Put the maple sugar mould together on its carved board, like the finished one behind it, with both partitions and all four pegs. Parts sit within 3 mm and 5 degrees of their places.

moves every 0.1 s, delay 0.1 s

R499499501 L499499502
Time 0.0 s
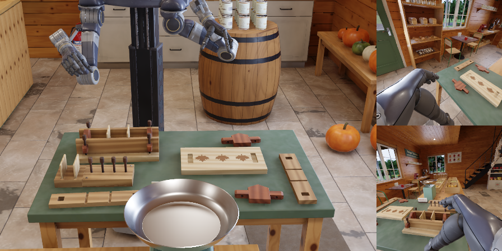C525 R397655711570565468489466407096t515488623i521606624m504606625r487607622l472604602e379692798 L531642749484578439404503529096t515512623i521394624m504394625r487393622l472396602e551664819

R499496501 L499496501
R499490502e500491500 L499489501e500490499
R499482502e500482501 L499482501e499483500
R499476502e500477500 L499476502e500477500
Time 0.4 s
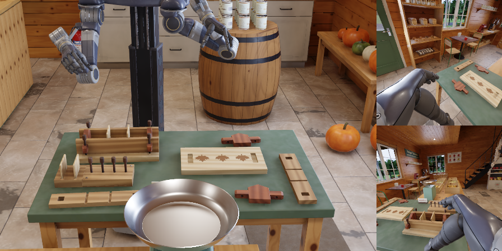C525 R397652711570565468489466407096t515488623i521606624m504606625r487607622l472604602e379690798 L531639748484578439404503529096t515512623i521394624m504394625r487393622l472396602e551662818

R500474502e500477498 L499474503e502475498
R500475501e500477497 L499475502e502475498
R499480501e500480500 L500480501e500481500
R499488501e501485504 L500487501e496489503
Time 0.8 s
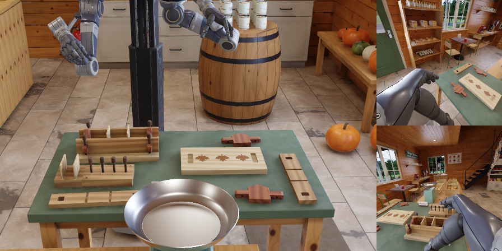C525 R397641711570565468489466407096t515488623i521606624m504606625r487607622l472604602e378680797 L531628749484578439404503529096t515512623i521394624m504394625r487393622l472396602e551651818

hold
hold
hold
hold
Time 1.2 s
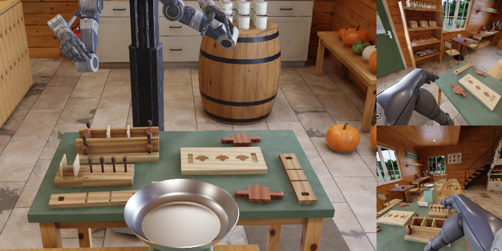C525 R397639711570565469489466407096t515488623i521606624m504606625r487607622l472604602e379676799 L531626749484578439404503529096t515512623i521394624m504394625r487393622l472396602e550649819

hold
B501501501
B505505502
B512511505
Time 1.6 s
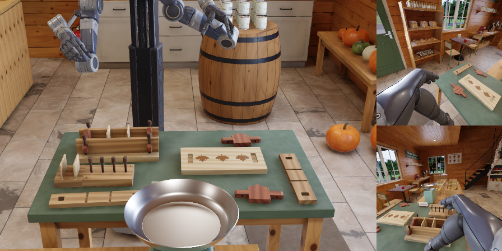C525 R397639711570565469489466407096t515488623i521606624m504606625r487607622l472604602e379676798 L531626749484578439404503529096t515512623i521394624m504394625r487393622l472396602e551648819

B519517508
B525523511
B531528513
B536533515
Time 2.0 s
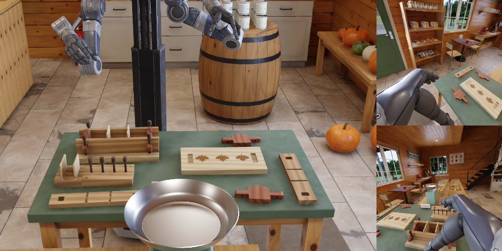C525 R409639697571564471492466406096t515488623i521606624m504606625r487607622l472604602e388676783 L541626739486578439403503526096t515512623i521394624m504394625r487393622l472396602e559648809

B540537517
L500500501 B543540519
B546543520
B548545521
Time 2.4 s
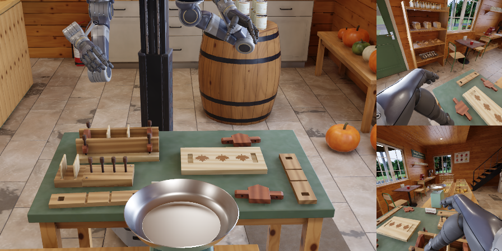C525 R430639673572564475498466406096t515488623i521606624m504606625r487607622l472604602e405676758 L560626723489578438402503520096t515512623i521394624m504394625r487393622l472396602e574648794

B550547522
B551547522
B551547522
B549546521
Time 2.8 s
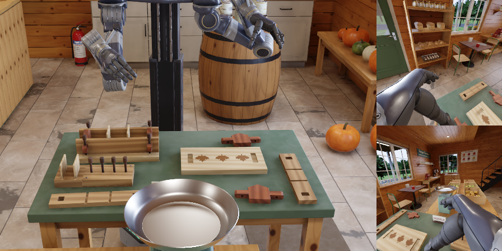C525 R458639646574565480504466406096t515488623i521606624m504606625r487607622l472604602e426676730 L584626705493578437401503514096t515512623i521394624m504394625r487393622l472396602e592648777

B547544520
B544541519
B541537518
B536533516
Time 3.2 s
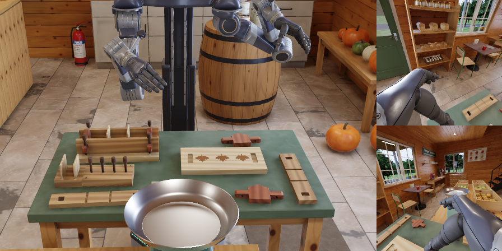C525 R481639627575565484509466406096t515488623i521606624m504606625r487607622l472604602e442676711 L604626692497578437400502509096t515512623i521394624m504394625r487393622l472396602e606648766

B531529514
B526524511
B520519509
B514513506
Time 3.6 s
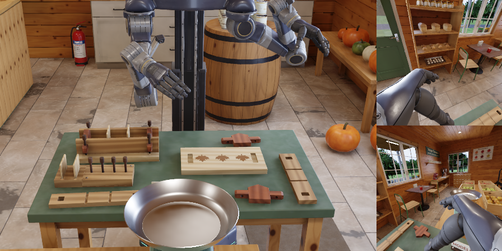C525 R499639613575565487513466407096t515488623i521606624m504606625r487607622l472604602e460676693 L620627683499578437400502504096t515512623i521394624m504394625r487393622l472396602e621648756

B507506503
hold
hold
hold
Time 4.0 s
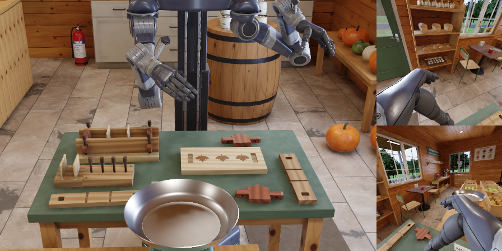C525 R501639611575564487513466407096t515488623i521606624m504606625r487607622l472604602e461676691 L621626682500578437400503504096t515512623i521394624m504394625r487393622l472396602e622648754

hold
hold
hold
hold
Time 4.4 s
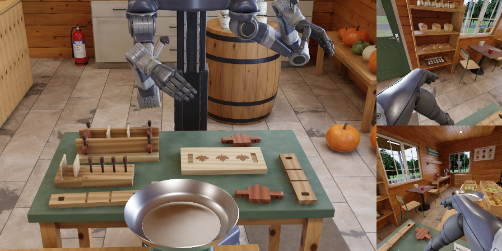C525 R501639611575565487513466407096t515488623i521606624m504606625r487607622l472604602e461676691 L621626682500578437400503504096t515512623i521394624m504394625r487393622l472396602e622648754

hold
hold
hold
Lm500501500
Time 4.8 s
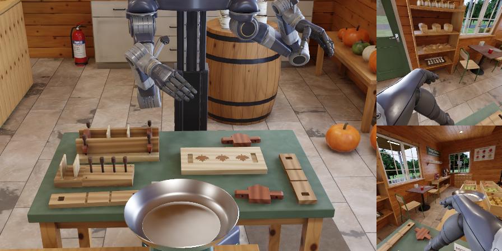C525 R501639611575565487513466407096t515488623i521606624m504606625r487607622l472604602e461676691 L621626682500578437400503504096t515512623i521394624m504394625r487393622l472396602e622648754

Li498500500m500515500r500508501l500501501
Li496500500m500547485r500538496l502520507
Li495500500m501554465r502562471l505552498
Lm502539454r503551451l507561471
Li498500500m502516466r503524453l505539452
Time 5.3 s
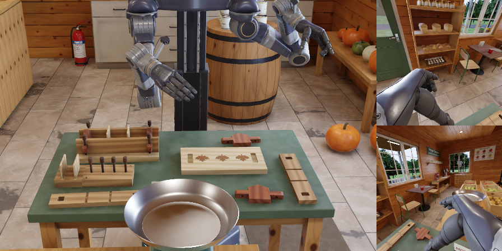C525 R501639611575565487513466407096t515488623i521606624m504606625r487607622l472604602e461676691 L621626682500578437400503504076t515512623i517395624m505448599r488449604l475437606e622648754

Ll502512465
Lr500500491l500499484
Lr500500498l501500497
L498500500500502499500t500495501i500504501r500500499l500499497
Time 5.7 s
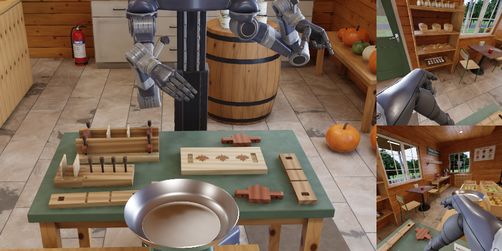C525 R501639611575565487513466407096t515488623i521606624m504606625r487607622l472604602e461676691 L621626682500578437400503504072t515512623i515395624m506457575r490460567l479462563e622648754

L496502498500504496500
L495505495500507493500t500495501i500505501
L493507492499511491500
L491509490499513489500e479532495
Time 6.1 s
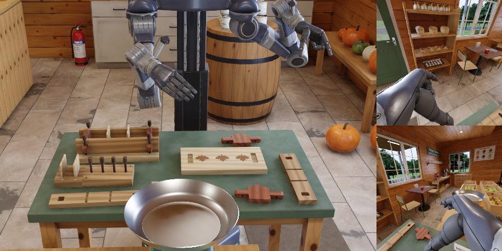C525 R501639611575565487513466407096t515488623i521606624m504606625r487607622l472604602e461676691 L620628680500578437401510512063t515507624i515400625m506457575r490460566l478461560e618654756

L489510488499514488500e474540485
L487512485499514488500e467543481
L486513483499514487500e460542480
L486514483500514487500e454540481
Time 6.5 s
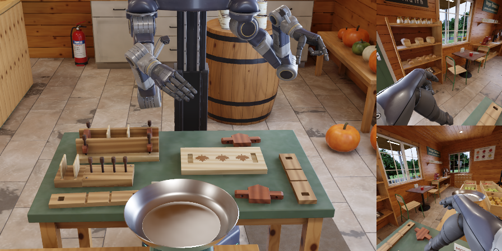C525 R501639611575565487513466407096t515488623i521606624m504606625r487607622l472604602e461676691 L616633673500577436409527532062t515506624i515401625m506457575r490460566l478461560e605672749

L486515482500515487500e448537481
L485516481499515488500e443532482
L484517480499514488500e442526484
L484518479499514487500e443519487
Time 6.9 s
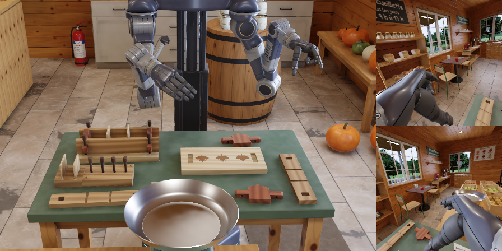C525 R501639611575565487513466407096t515488623i521606624m504606625r487607622l472604602e461676691 L610640664500576436425543551062t515506624i515401625m506457575r490460566l478461560e581686741

L483519478500515487500e448513493
L483520478500514487500e455507498
L483520477499514487500e461503500
L483520476499515488500
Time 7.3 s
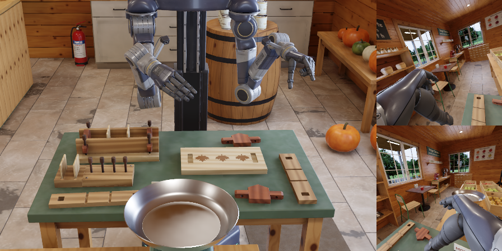C525 R501639611575565487513466407096t515488623i521606624m504606625r487607622l472604602e461676691 L603648655501576436444554563062t515506624i515401625m506457575r490460566l478461560e565689739

L482520476499515488500
L482521476499514487500
L482521475499514487500
L482521475500515488500
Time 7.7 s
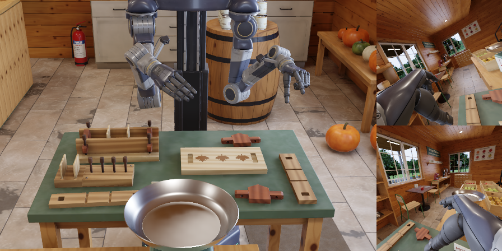C525 R501639611575565487513466407096t515488623i521606624m504606625r487607622l472604602e461676691 L596657644501575434471563572062t515506624i515401625m506457575r490460566l478461560e554689739

L482521475500515488500
L482521475499514487500
L483521475499514487500
L482521475499514488500
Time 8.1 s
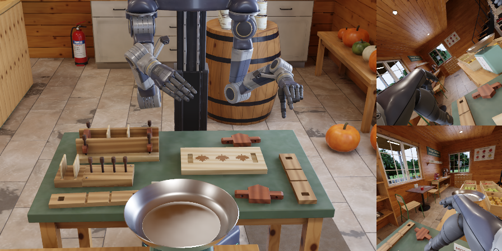C525 R501639611575565487513466407096t515488623i521606624m504606625r487607622l472604602e461676691 L588667632500575434499566575062t515506624i515401625m506457575r490460566l478461560e556689739

L482521475499514488500
L482521476499515488500
L483520476499515488500
L484520477499514488500
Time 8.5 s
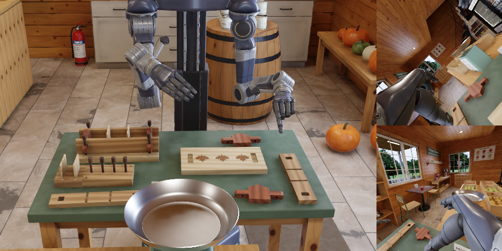C525 R501639611575565487513466407096t515488623i521606624m504606625r487607622l472604602e461676691 L579678619500575433532563571062t515506624i515401625m506457575r490460566l478461560e571688737

L484520477499514487500
L484519478499514487500
L485518479500514488500
L485517480500515488500e532485477
